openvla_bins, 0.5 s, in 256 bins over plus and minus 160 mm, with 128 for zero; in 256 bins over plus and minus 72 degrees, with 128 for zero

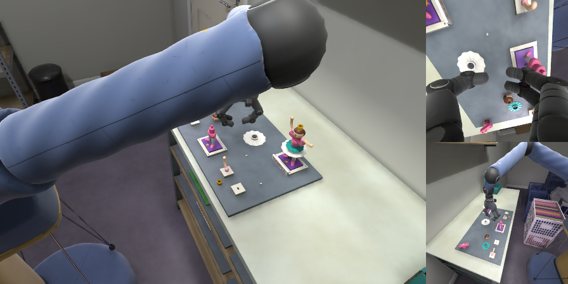R 86 -69 1024, -7 72 69, -99 3 -13, 30, tips 0 -27 159, 15 25 160, -15 26 160. Camera 764, 1 -72 -69

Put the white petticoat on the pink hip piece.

179 148 167 128 127 122 51 128 128 128 128 128 128 128 128 128
